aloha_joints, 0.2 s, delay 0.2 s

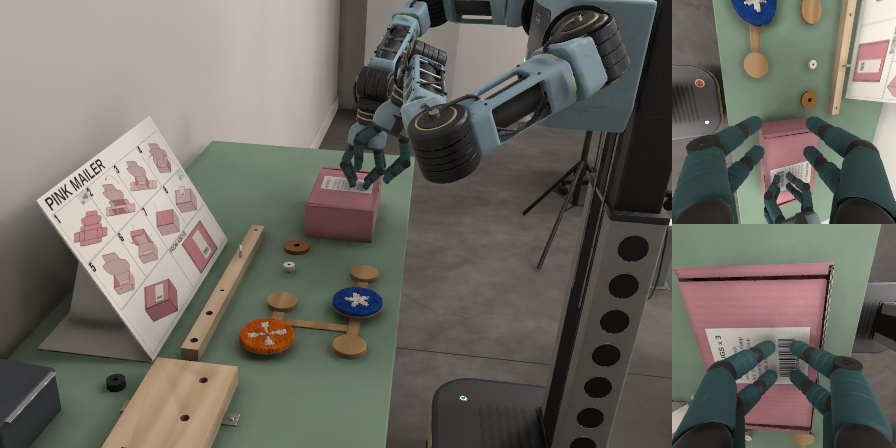R joints 89 32 -117 104 77 -61 -103, 437 -99 850, 9 3 -100, -100 1 -9, 14, tips 18 -17 132, 19 14 130, -19 14 131, -19 -15 131. L joints 59 35 -76 128 47 -103 -96, 397 86 953, 35 6 -94, 94 1 35, 45, tips 19 30 131, 19 -30 131, -19 -30 132, -19 30 131. Torso joints 737. Base. Camera 319 1332 1432, 11 -89 -44, -99 -13 3
[1.037, 0.611, -1.319, 2.231, 0.812, -1.804, -1.681, 0.40, 0.019, 0.030, 0.131, 0.019, -0.030, 0.131, -0.019, -0.030, 0.132, -0.019, 0.030, 0.131, 1.557, 0.551, -2.045, 1.810, 1.346, -1.057, -1.801, 0.12, 0.018, -0.017, 0.132, 0.019, 0.014, 0.130, -0.019, 0.014, 0.131, -0.019, -0.015, 0.131, 0.737, 0.000, 0.000, 0.000]

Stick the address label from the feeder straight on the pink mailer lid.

[1.037, 0.611, -1.319, 2.241, 0.812, -1.811, -1.675, 0.40, 0.019, 0.030, 0.131, 0.019, -0.030, 0.131, -0.019, -0.030, 0.131, -0.019, 0.030, 0.131, 1.621, 0.592, -1.999, 1.844, 1.458, -1.152, -1.846, 0.52, 0.018, -0.032, 0.131, 0.019, 0.041, 0.132, -0.019, 0.038, 0.131, -0.019, -0.030, 0.131, 0.736, 0.000, 0.000, 0.000]
